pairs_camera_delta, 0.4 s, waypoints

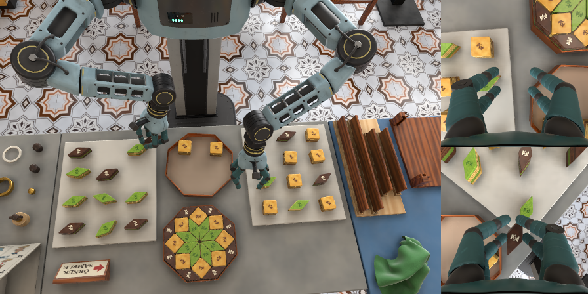R -229 -20 1044, -33 62 72, -70 -67 25, 7, tips 19 -14 129, 19 9 127, -19 21 131, -19 -20 131. L 88 106 1019, -5 73 68, -100 -2 -5, 48, tips 19 32 131, 19 -32 131, -19 -33 131, -19 33 131. Base. Camera 1808, 6 -41 -91

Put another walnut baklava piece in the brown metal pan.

R: position x=+100 y=-23 z=+21 rotation rx=+0.0 ry=+0.6 rz=+0.3 grip=-1 thumb thumb_x=+0 thumb_y=+0 thumb_z=+0 index index_x=+0 index_y=-1 index_z=+0 middle middle_x=+0 middle_y=-11 middle_z=-4 ring ring_x=+0 ring_y=+11 ring_z=-4 | L: position x=+63 y=+69 z=-24 rotation rx=-0.3 ry=+0.0 rz=-1.0 grip=+1 thumb thumb_x=+0 thumb_y=+0 thumb_z=+0 index index_x=+0 index_y=+0 index_z=+0 middle middle_x=+0 middle_y=-1 middle_z=+0 ring ring_x=+0 ring_y=+1 ring_z=+0 | base forward=+0 left=+0 turn_left=+0.0
